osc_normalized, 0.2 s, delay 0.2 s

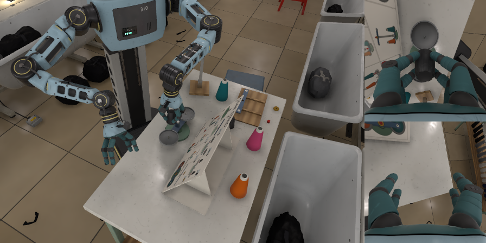R 542 -288 130, 64 -7 -77, 34 -87 36, 106, tips 18 -61 131, 19 61 131, -19 61 131, -19 -61 131. L 483 -35 159, -1 1 -100, -81 -59 1, 18, tips 19 16 130, 19 -18 131, -19 -18 131, -19 16 131. Base. Camera 1119 -397 942, -56 37 -74, 52 85 3

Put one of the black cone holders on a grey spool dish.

[0.000, 0.000, 0.000, 0.000, 0.000, 0.000, -0.89, 0.000, 0.000, 0.000, 0.000, 0.000, 0.000, 0.000, 0.000, 0.000, 0.000, 0.000, 0.000, 0.003, 0.001, -0.042, 0.000, 0.000, 0.000, 0.94, 0.000, 0.000, 0.000, 0.000, 0.000, 0.000, 0.000, 0.000, 0.000, 0.000, 0.000, 0.000, 0.000, 0.000, 0.000]
